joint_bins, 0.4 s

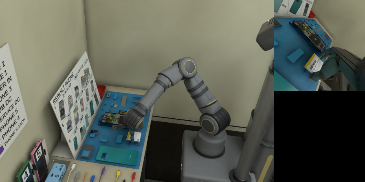R joints 37 40 78 112 118 -98 -28, 404 53 35, 0 0 -100, 0 -100 0, 54, tips 13 7 104, 17 73 105, 4 73 106. Torso joints 415. Base. Camera 265 979 928, 12 -81 -57, -99 -16 3

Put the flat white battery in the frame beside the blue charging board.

158 132 124 108 108 134 82 125 128 128 128 128 128 128 128 128 128 128 128 128 128
